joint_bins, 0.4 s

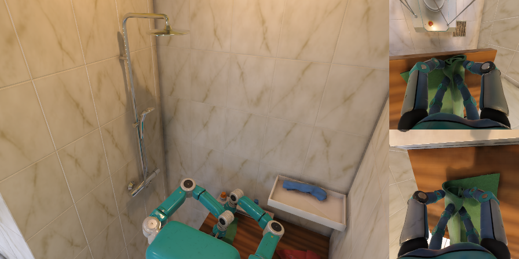R joints 85 28 -61 83 -93 84 25, 495 5 51, 1 27 -96, -71 -68 -20, 38, tips 0 -31 123, 32 0 123, 0 20 127, -8 0 123. L joints 108 17 -82 105 -76 92 -118, 302 -4 47, 1 26 -97, -70 69 18, 37, tips 0 31 123, 31 0 123, 0 -20 127, -7 0 123. Torso joints 329. Base. Camera -615 -357 1357, 77 42 -49, 47 -88 0

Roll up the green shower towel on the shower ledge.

112 145 135 144 129 115 122 47 128 128 128 128 128 128 128 128 128 128 128 128 132 104 122 99 133 139 123 46 128 128 128 128 128 128 128 128 128 128 128 128 128 128 128 128
